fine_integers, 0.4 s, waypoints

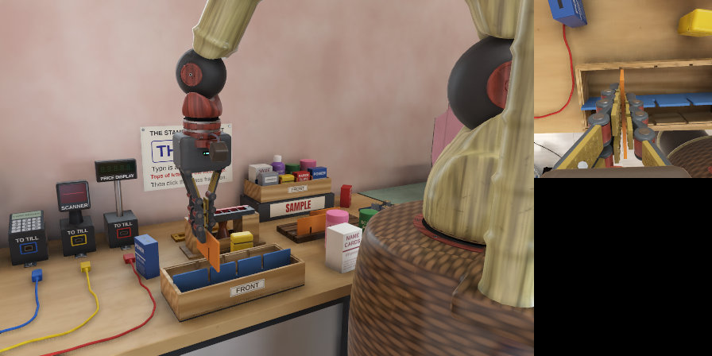R 461 143 928, 7 -4 -100, -32 -95 1, 3. Camera -69 573 1179, 64 -74 -22, -75 -66 1
46085,14293,92820,30740,-5034,1220,277

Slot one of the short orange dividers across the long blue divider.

46120,14629,92293,30825,-5035,1228,0
